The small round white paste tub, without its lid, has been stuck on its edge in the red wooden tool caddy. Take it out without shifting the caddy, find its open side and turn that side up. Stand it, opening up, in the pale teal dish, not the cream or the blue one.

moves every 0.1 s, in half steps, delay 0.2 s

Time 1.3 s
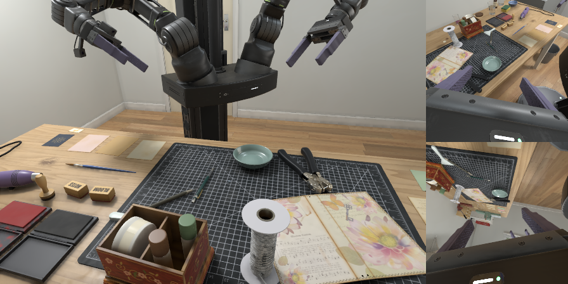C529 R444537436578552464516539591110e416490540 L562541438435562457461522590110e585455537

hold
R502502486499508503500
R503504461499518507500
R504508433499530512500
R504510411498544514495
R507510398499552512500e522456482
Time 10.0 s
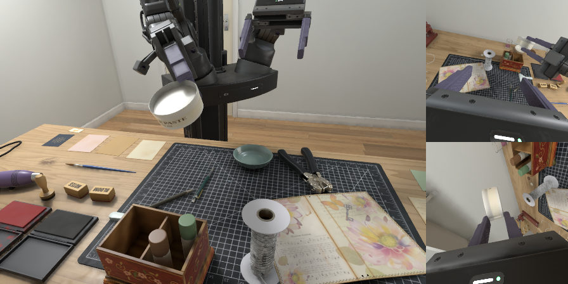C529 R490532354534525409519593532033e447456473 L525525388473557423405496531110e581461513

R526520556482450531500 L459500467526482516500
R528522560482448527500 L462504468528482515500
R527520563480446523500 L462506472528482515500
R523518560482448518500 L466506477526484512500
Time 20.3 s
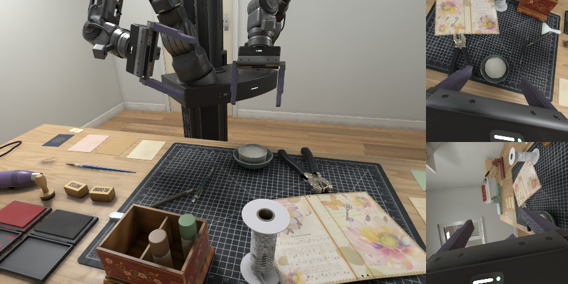C529 R483532395584525451470595497110e444454484 L526563415489585449402499521110e577462509

hold
hold
L502500504
hold
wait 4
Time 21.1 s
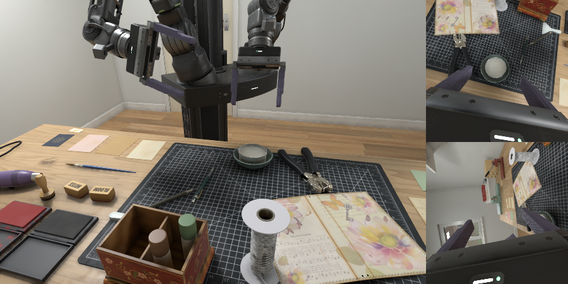C529 R483532395584525451470595497110e444454484 L526563415489585449402499521110e577462509

hold
hold
hold
hold
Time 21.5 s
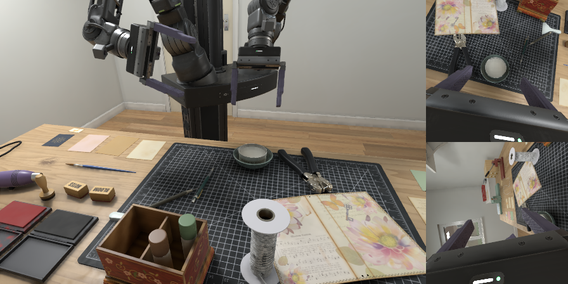C529 R483532395584525451470595497110e444454484 L526563415489585449402499521110e577462509

hold
hold
hold
hold
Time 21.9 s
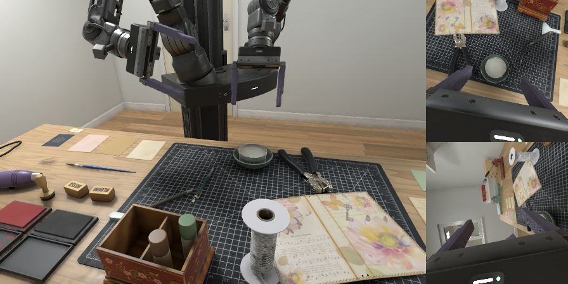C529 R483532395584525451470595497110e444454484 L526563415489585449402499521110e577462509

done
